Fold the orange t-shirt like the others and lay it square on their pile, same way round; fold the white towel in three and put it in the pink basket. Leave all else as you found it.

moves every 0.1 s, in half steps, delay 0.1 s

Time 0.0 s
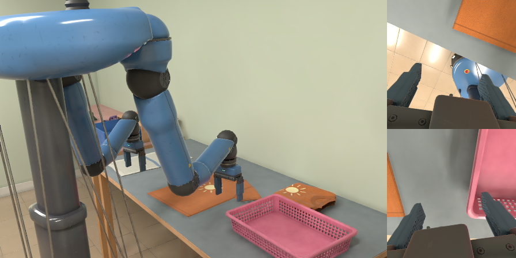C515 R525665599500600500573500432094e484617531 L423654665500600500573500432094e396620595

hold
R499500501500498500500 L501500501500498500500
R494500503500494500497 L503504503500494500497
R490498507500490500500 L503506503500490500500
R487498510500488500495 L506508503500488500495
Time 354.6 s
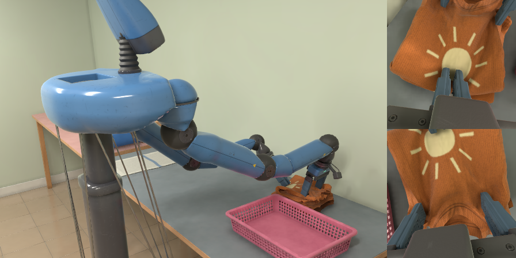C515 R614674622480595523577500564092e554624573 L593677648550575456433500426009e488641649

R527502472494500494500
R527500472495500497500
R527500472495500497500
R525502471496500495500
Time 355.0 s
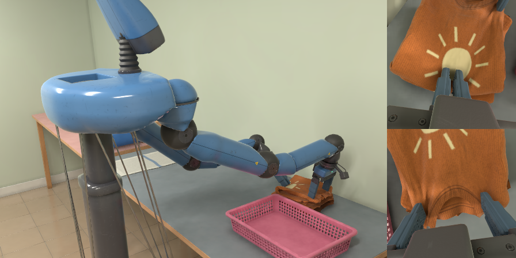C515 R619674616483597520577500564092e557621571 L593677648550575456433500426009e488641649

R524500472496500495500
R523498474
R521496478497500498500
R520492479
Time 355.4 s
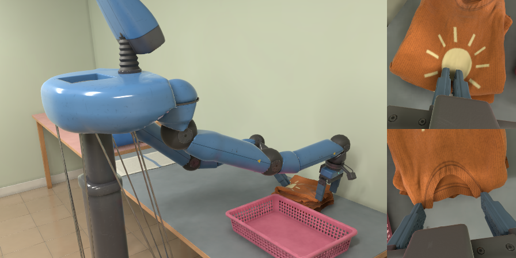C515 R624674610486597517577500564092e559618569 L593677648550575456433500426009e488641649

R517484480
R513480482
R510478487499500497500
R509476494502500492500
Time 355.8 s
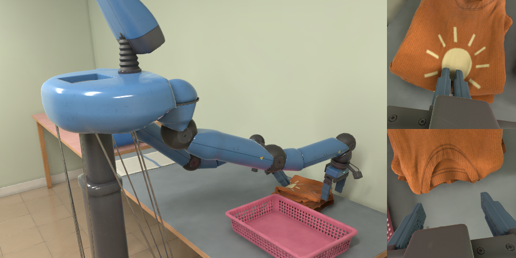C515 R628671606487598516577500564092e561615568 L593677648550575456433500426009e488641649

R505476496504502490500
R504476498503502488500
R503476499502500489500
R502480501502500492500
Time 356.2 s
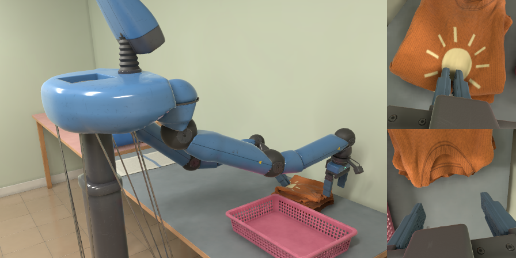C515 R629666605495598518577492563092e558622566 L593677648550575456433500426009e488641649

R502480501502500492500
R502482501502500492500
R502484501501502494500
R502488501502502497500
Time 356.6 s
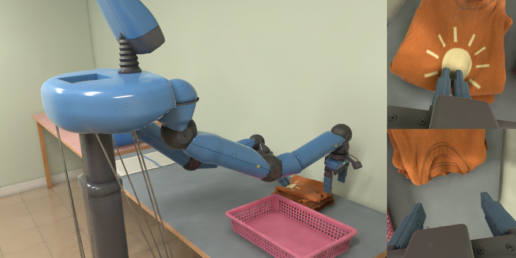C515 R630661605501598520577486563092e557624566 L593677648550575456433500426009e488641649

R502490501502500497500
hold
R500498500
hold
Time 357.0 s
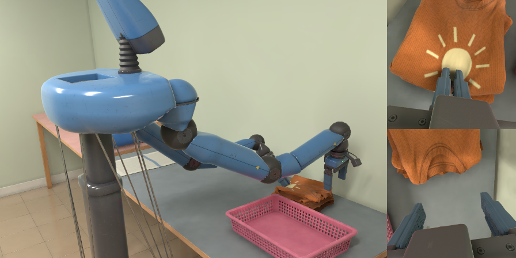C515 R630659605503598521577484562092e557625566 L593677648550575456433500426009e488641649

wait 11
R501498498500500500497 L497500501500500500505
R503496495501500498500 L497494501500500500503
R505494491 L497484501
R505494489500500496500 L496476502
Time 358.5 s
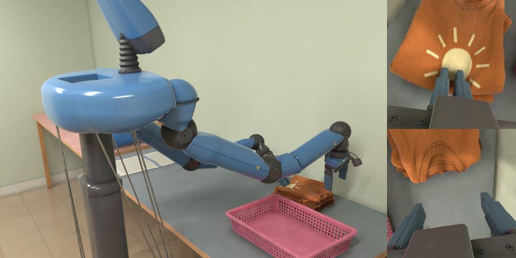C515 R630659604503598522576484562092e557625565 L592676648550575455433500426013e488641649

R505490484501500494492 L494472506
R503488483503502495484 L491468506499498502505
R503488483503502495500 L487468506499490502500
R502488482504500493492 L481468507501484503508
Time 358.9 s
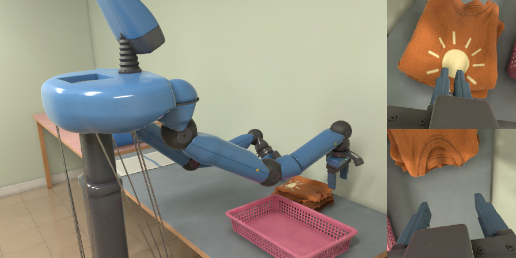C515 R632657601508597523576479561073e556627563 L590669649551575457436500424012e487642649

R500488481504500493500 L474470508502480504500
R500486481504500493492 L469470509504478505504
R499486483504500493500 L462472509503478507500
R497486482506500494492 L457472509501476505503
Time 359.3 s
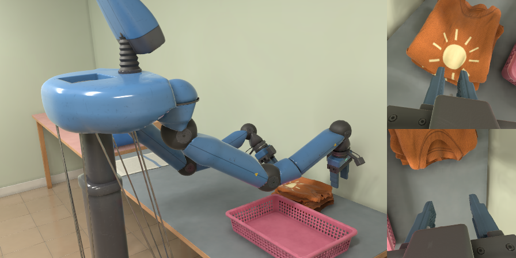C515 R632654597513596526575473561057e554631560 L584663651554578467449499414024e482647647

R497486482506502494500 L451474512501476505500
R495486481504502493494 L448476513504478505500
R494486482504500493500 L448478513502482504500
R495488485503500495497 L453480511502484504503
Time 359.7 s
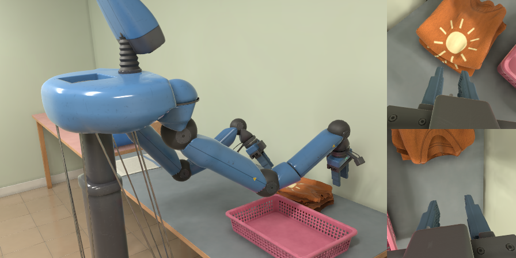C515 R631651593517594530574468559043e553633557 L574658653556580477463500407027e477651645

R497492489502500497500 L464486509502488504500
R497494493502500497500 L476492504501492503500
L486496503
hold
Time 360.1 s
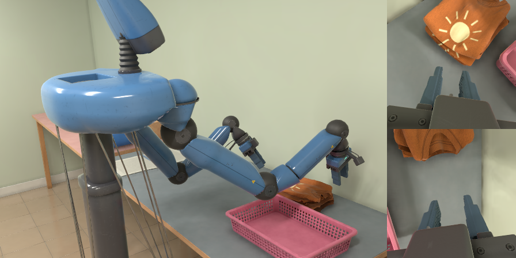C515 R630650591520593531573464558040e552636555 L567655655556581483471500404030e473654644

R500500500 L500500500500500500500
hold
hold
B500503500
B500509500
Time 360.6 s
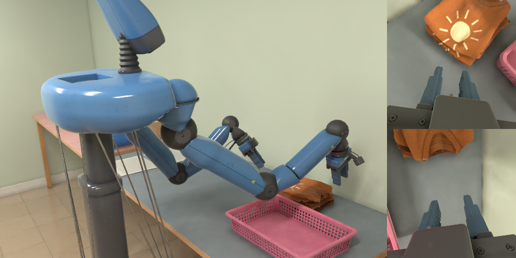C515 R630650591520593531573465558040e552636556 L567655655556581483471500404030e472654645

B499517500
B499524500
B498530500
B498536500
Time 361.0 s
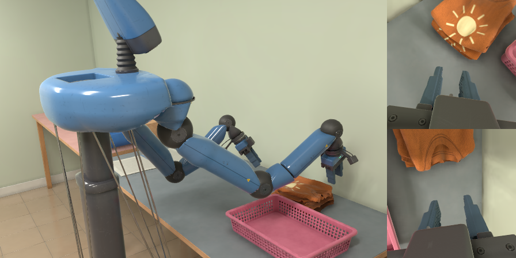C515 R625650599520593531573465558040e546636564 L561655663556581483471500404030e467654653

B498541500
B498546500
B497551499
B497556499
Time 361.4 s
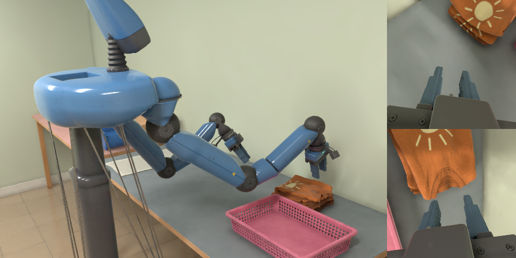C515 R615650613520593531573465558040e538636575 L551655677556581483471500404030e458654664

B497560500
B497563500
R499498502 B497565500
B497567500
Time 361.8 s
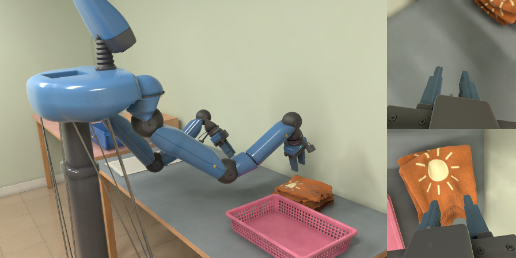C515 R597650637520593531573465558040e518636602 L533655702556581483470500404030e439654691

B496569500
B496570499
B497570499
B497569500
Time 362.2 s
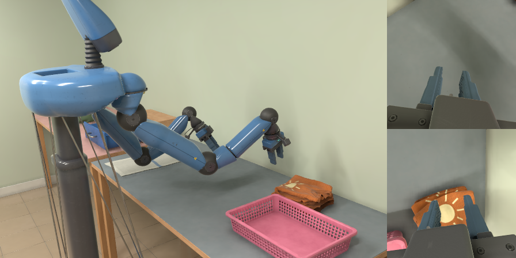C515 R579649662520593531573465558040e500636627 L515655726556581482470500405030e421654716

B496568500
B496566500
B497563500
B497560500
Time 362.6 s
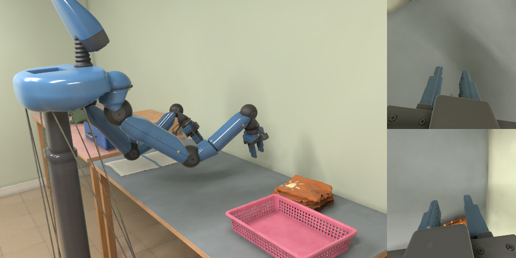C515 R562649686520593531573465558040e483636651 L498655750556581482470500405030e404654740

B497556499
B498552499
B498548500
B498543500
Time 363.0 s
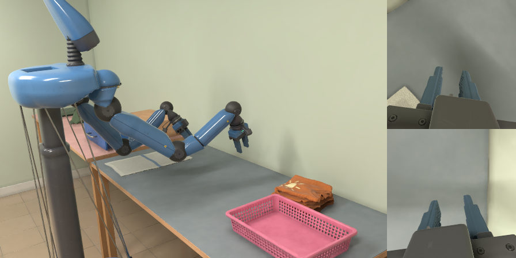C515 R550649703520593531573465558040e473636665 L486655767556581482470500405030e394654755

B498537500
B498530500
B499524500
B499518500
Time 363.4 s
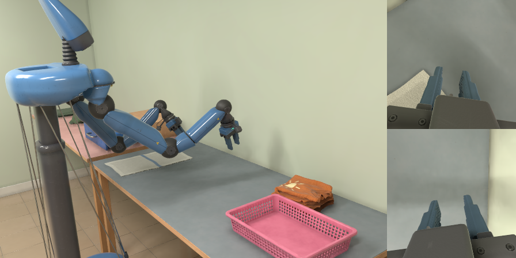C515 R540649716520593531573465558040e463636679 L477655780556581482470500405030e384654768

B500512500
hold
hold
hold
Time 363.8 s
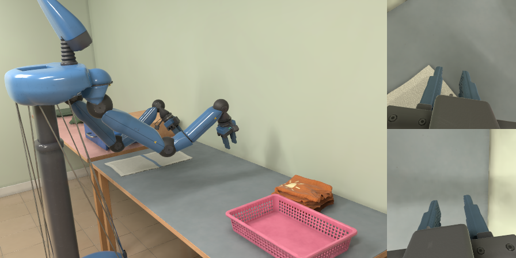C515 R538649719520593531573465558040e460636684 L475655783556581482470500405030e381654773

hold
hold
hold
R492500509 L495500509502502501500
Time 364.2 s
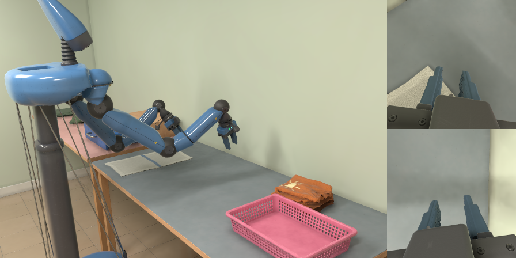C515 R539650719520593531573465558040e460636683 L475655783556581482470500405030e381654773

R486502519499500502500 L493502515503504502500
R478504529497502501500 L492502521505506503500
R472506535497502501497 L491502527506506506500
R465508546496502502500 L485504536508508507500
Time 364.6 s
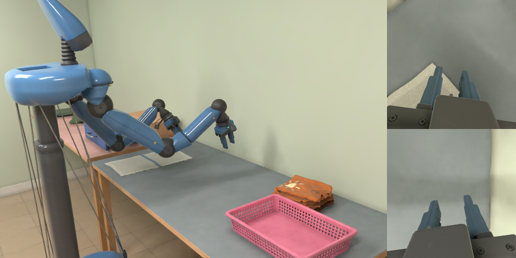C515 R535650723520593530574465558040e458637686 L474656787554583483467502406030e381654774

R461508553496502502496 L482508541509510508500
R454510561493502503500 L481508547511512509500
R450512568493502503500 L478508552513514510497
R448514571495502504500 L477510554513514510500
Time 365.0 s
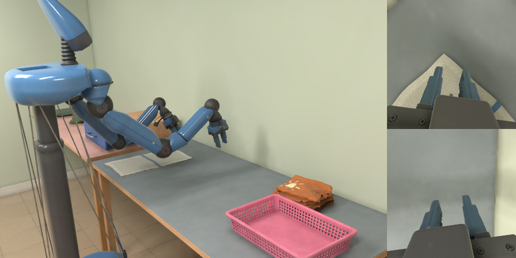C515 R526653736519595526576469558036e454639692 L470657796547587485459506409030e382652778

R446518570495502504496 L479512555513514510500
R447518568493502503500 L479514555514516511500
R449518569493502503500 L478514552514516511500
R450518568493502503500 L478514552514514511500
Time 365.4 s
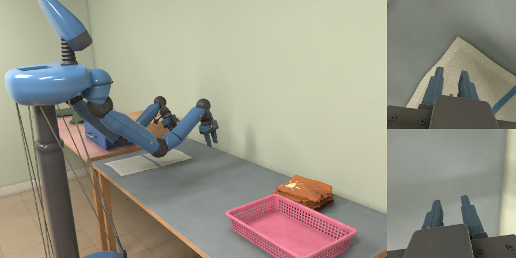C515 R514656751517596521577474558032e448641701 L465660808538592489448512416027e383650783

R452518564495502504496 L478514552514514511500
R453518563495504504500 L479514550514514511500
R456520562493504503500 L480516549514514511500
R457520560492502505500 L480518549509514512500
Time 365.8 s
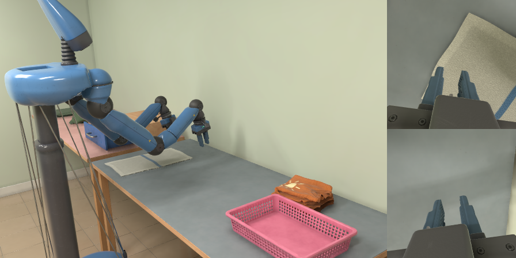C515 R503661767514598516580479557028e441640711 L460664821529596496436515424027e384648787

R456520557494502506500 L480518549506514513497
R457522556494502506500 L481518547504512512500
R459524557493502508497 L479518546504512512500
R460526555493502508500 L480520544503512514500
